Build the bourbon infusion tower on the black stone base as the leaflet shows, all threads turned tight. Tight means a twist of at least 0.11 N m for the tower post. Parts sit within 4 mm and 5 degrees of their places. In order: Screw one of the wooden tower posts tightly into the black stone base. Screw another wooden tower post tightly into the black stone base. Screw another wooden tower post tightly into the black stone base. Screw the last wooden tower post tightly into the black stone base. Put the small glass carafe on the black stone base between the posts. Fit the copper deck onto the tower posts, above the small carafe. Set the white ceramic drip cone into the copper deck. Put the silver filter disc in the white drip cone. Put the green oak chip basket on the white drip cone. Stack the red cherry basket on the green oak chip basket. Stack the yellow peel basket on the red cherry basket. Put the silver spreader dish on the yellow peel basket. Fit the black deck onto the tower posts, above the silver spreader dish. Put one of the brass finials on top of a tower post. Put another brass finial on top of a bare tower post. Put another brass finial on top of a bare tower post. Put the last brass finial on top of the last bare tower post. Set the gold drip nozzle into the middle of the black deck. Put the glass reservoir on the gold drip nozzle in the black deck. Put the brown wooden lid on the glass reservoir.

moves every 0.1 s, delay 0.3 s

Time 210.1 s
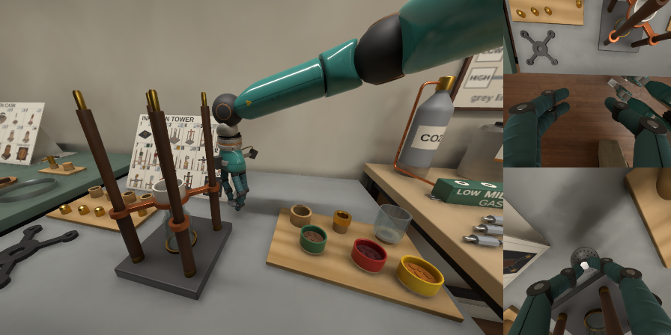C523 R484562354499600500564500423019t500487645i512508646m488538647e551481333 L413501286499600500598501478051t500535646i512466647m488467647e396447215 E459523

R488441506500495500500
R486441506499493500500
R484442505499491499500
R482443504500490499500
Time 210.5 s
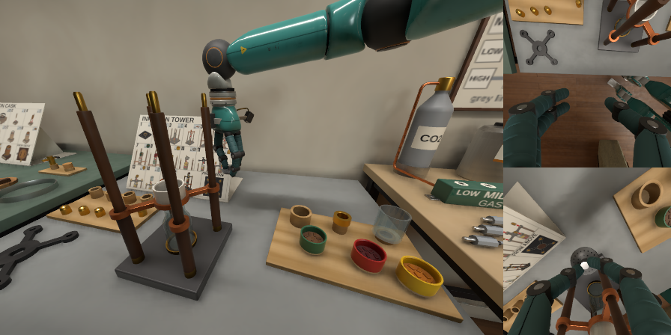C523 R481538355500600500566500425019t500487645i512508646m488538647e550469333 L413502286499600500598501478051t500535646i512466647m488467647e396448215 E459523

R480444500500489500500
R478446495500488500500
R476450485500487500500
R474455474500487499500
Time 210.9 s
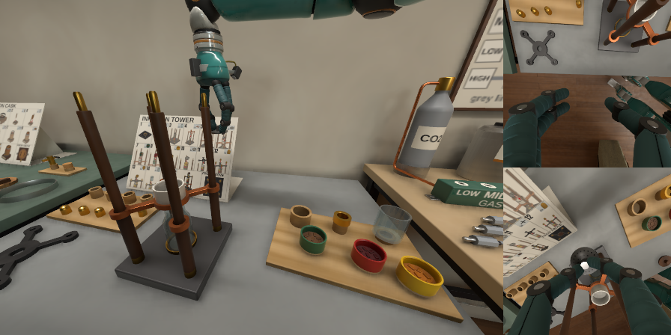C523 R474512357500600500575500433019t500487645i512508646m488538647e543458332 L413502286499600500598501478051t500535646i512466647m488467647e396448215 E459523

R475467464500488499500
R478481456500488500500
R485501454500489500500
R492518457501490500500
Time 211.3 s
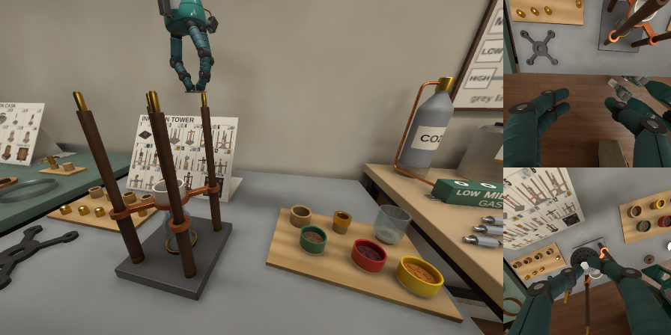C523 R463490352500600500586500449019t500487645i512508646m488538647e531449328 L413502286499600500598501478051t500535646i512466647m488467647e396448215 E459523

R497537465500490500500
R498549475499491501500
R499556484499492500500
R499558490500494500500
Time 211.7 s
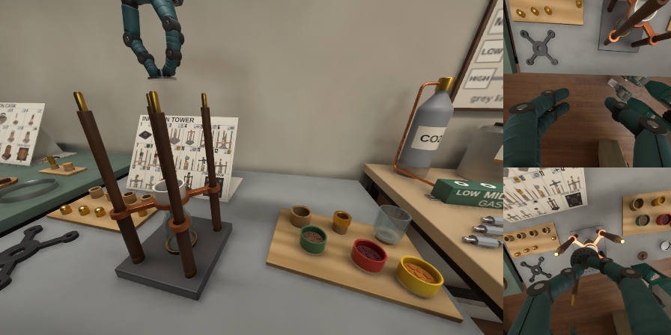C523 R456489332501600501593500464019t500487645i512508646m488538647e528448326 L413502286499600500598501478051t500535646i512466647m488467647e396448215 E459523

R500557495
R500553497e501523503
R500541499
R500528500
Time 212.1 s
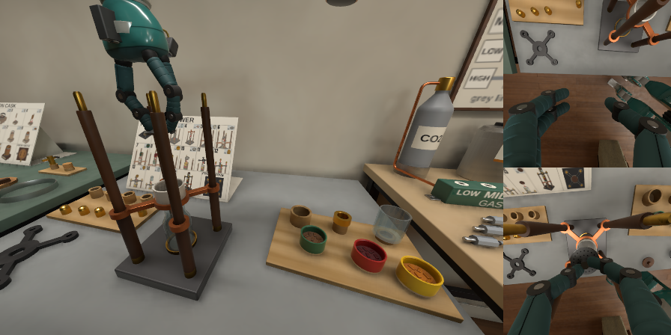C523 R456512324501600500597500475019t500487645i512508646m488538647e529459329 L413502286499600500598501478051t500535646i512466647m488467647e396448215 E459523

R500514500
hold
hold
hold
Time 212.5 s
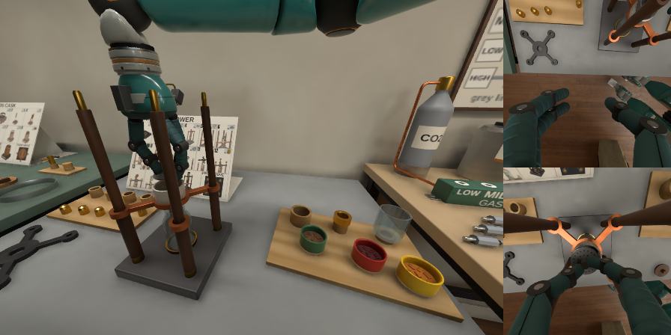C523 R456530323501600500597499475019t500487645i512508646m488538647e529467330 L413501286499600500598501478051t500535646i512466647m488467647e396448215 E459523

R499501500499500500500
R499502498498500501500
R498504497
R499504498499500500500
R500505500
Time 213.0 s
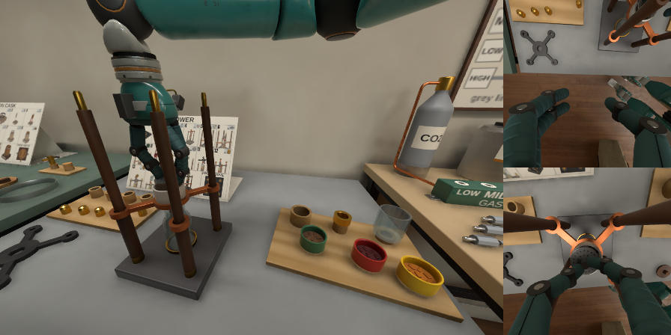C523 R456532323500600500597500475019t500487645i512508646m488538647e529468330 L413502286499600500598501478051t500535646i512466647m488467647e396448215 E459523

R500505500
R500506500
R500500500t500500501i500497499
Ri500495499
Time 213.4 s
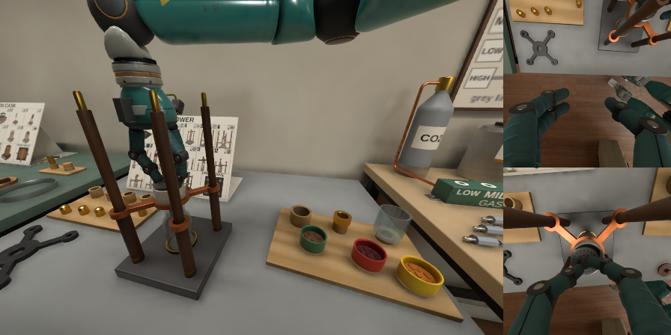C523 R455534322500600498597500475019t500487645i512508646m488538647e529469330 L413502286499600500598501478051t500535646i512466647m488467647e396448215 E459523

Ri500493498
Ri500490496
Rt500501500i500487495
Rt500502499i500486493
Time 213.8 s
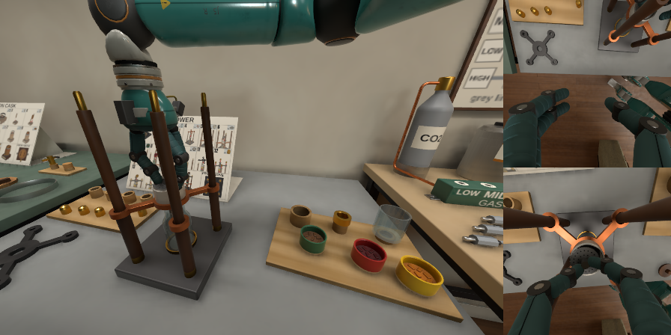C523 R455534322500600498597500475019t500487646i512509647m488538647e529469330 L413502286499600500598501478051t500535646i512466647m488467647e396448215 E459523

hold
R500499500
R500496500
R500493500
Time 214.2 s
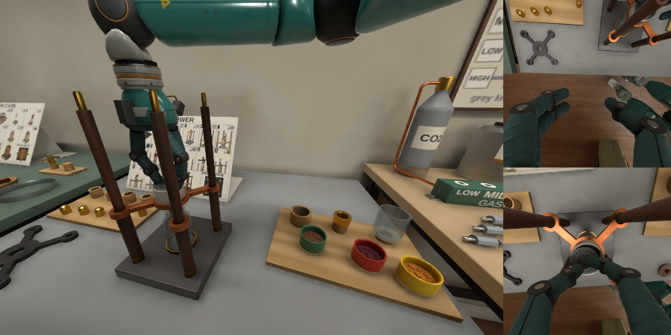C523 R455534322500600498597500475019t500486646i512507646m488538647e529469330 L413502286499600500598501478051t500535646i512466647m488467647e396448215 E459523

R500492500
R500492500
R500494500
R500496500
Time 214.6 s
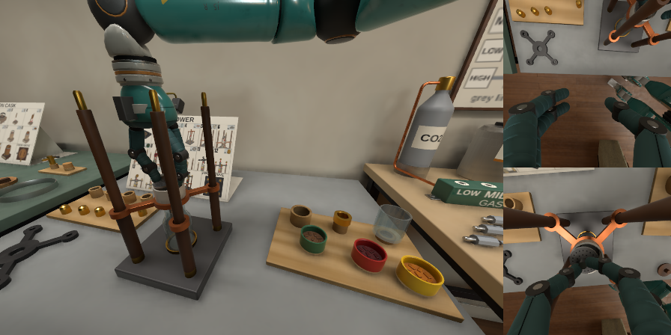C523 R455532322500600498597500475020t500484647i512505645m488538647e529468330 L413502286499600500598501478051t500535646i512466647m488467647e396448215 E459523

hold
hold
hold
R500501500
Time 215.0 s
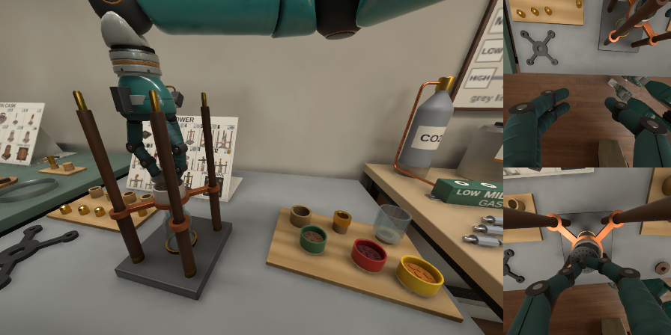C523 R455530322500600498597500475020t500484647i512505645m488538647e529467330 L413501286499600500598501478051t500535646i512466647m488467647e396448215 E459523

R501503500
R502505500
R502506500500500501500
R502506500
R502505500
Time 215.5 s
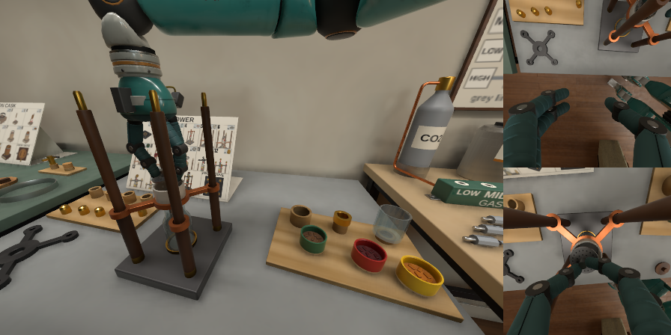C523 R456530322500600498597500476020t500484647i512505645m488538647e529467330 L413502286499600500598501478051t500535646i512466647m488467647e396448215 E459523

R501505500
R500505500
R500505499
R500505500
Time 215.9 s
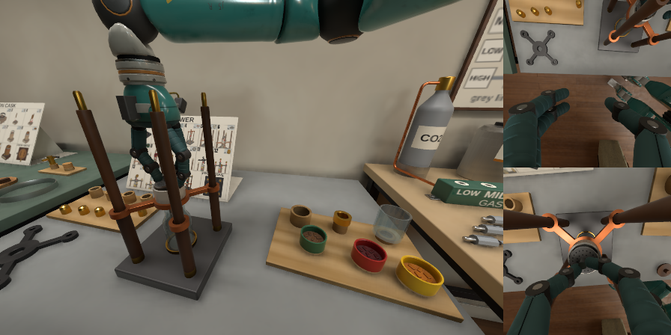C523 R456533322499600498597501475020t500484647i512505645m488538647e530468330 L413502286499600500598501478051t500535646i512466647m488467647e396448215 E459523

R500506500
R499506500
R500506500
R500505500
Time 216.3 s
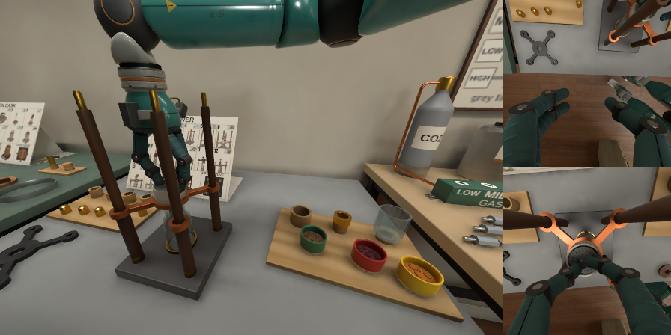C523 R457535322499600498597500475020t500484647i512505645m488538647e530470330 L413502286499600500598501478051t500535646i512466647m488467647e396448215 E459523

hold
hold
hold
Rt500501498i500508502
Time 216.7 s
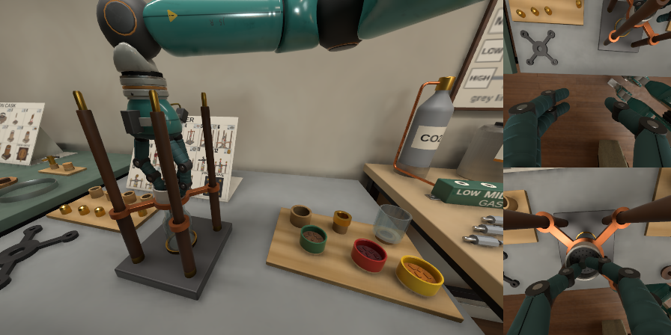C523 R456537322499600498597500475020t500484647i512505645m488538647e530471330 L413502286499600500598501478051t500535646i512466647m488467647e396448215 E459523

Rt500501497i500512503
Rt500502496i500512503
Ri500511502
Rt500499500i500508501
Rt500496503i500504500
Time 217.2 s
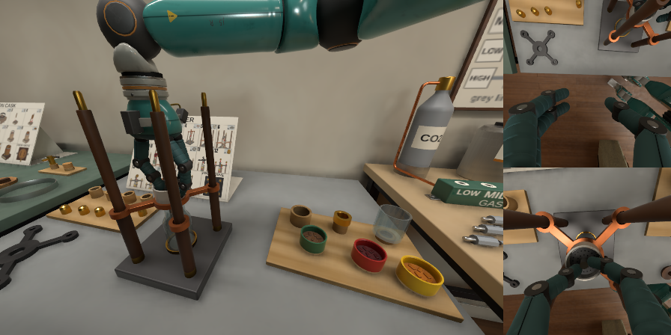C523 R456537322499600498597501475022t500485645i512510646m488538647e530471330 L413502286499600500598501478051t500535646i512466647m488467647e396448215 E459523

Rt500495505i500499500
Rt500496505i500496500
Rt500496505i500494501
Rt500496503i500493501
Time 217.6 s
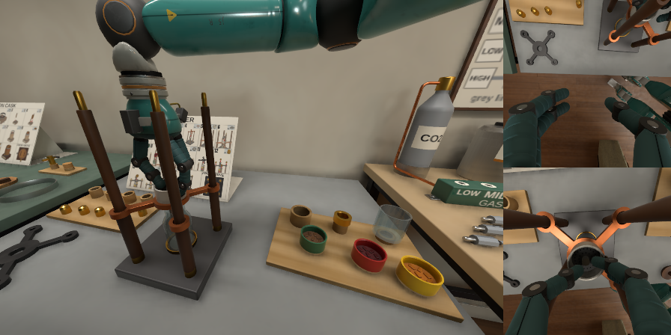C523 R456537322499600498597500476023t500486643i512514646m488538647e530471330 L413502286499600500598501478051t500535646i512466647m488467647e396448215 E459523

hold
Rt500499496i500502499
Rt500495497i500504499
R499498500t500492497
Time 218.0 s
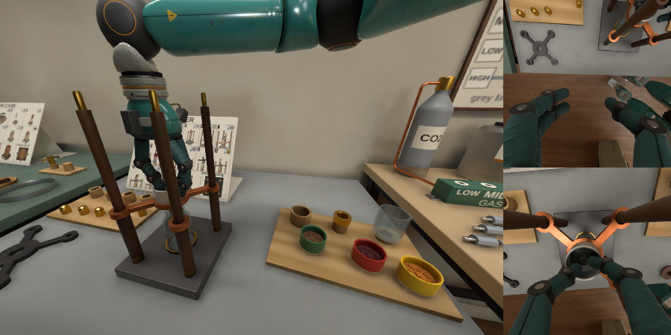C523 R456537322499600498597500475023t500483649i512508647m488538647e530471330 L413502286499600500598501478051t500535646i512466647m488467647e396448215 E459523

R499494500t500496496
R499488500t500499498i500503501
R499483500t500504500
R500486500t500505502
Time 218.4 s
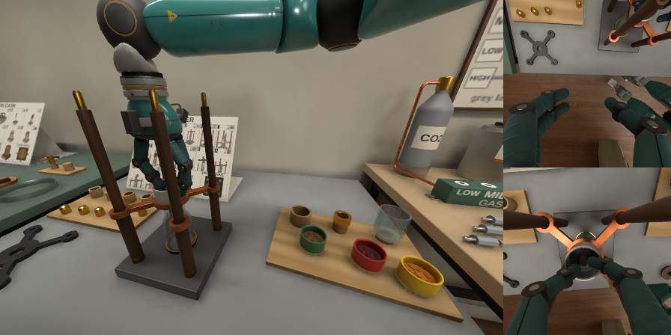C523 R457537322499600498597500475024t500482645i512508646m488538647e530471330 L413502286499600500598501478051t500535646i512466647m488467647e396448215 E459523

hold
Rt500502502
hold
R500500500
